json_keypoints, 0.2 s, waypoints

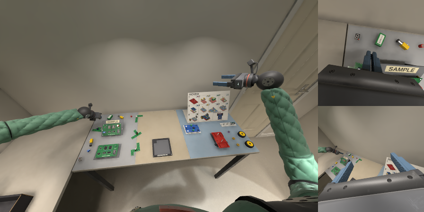R 674 -432 533, 74 58 -34, 61 -79 -1, 110. L 862 464 103, 53 -7 -85, -12 -99 0, 5. Base. Camera 145 -9 841, 74 -8 -67, -11 -99 0
{"right": {"points": [585.2, -501.9, 573.8, 634.1, -381.1, 533.3, 713.9, -483.8, 532.0]}, "left": {"points": [798.6, 472.3, 204.7, 860.3, 452.2, 103.0, 863.3, 476.8, 103.0]}, "base": [0.0, 0.0, 0.000]}

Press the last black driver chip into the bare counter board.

{"right": {"points": [586.0, -501.8, 573.5, 634.9, -381.0, 533.1, 714.6, -483.6, 531.6]}, "left": {"points": [771.6, 449.5, 220.8, 835.5, 442.4, 118.9, 834.6, 462.4, 119.0]}, "base": [0.0, 0.1, 0.000]}
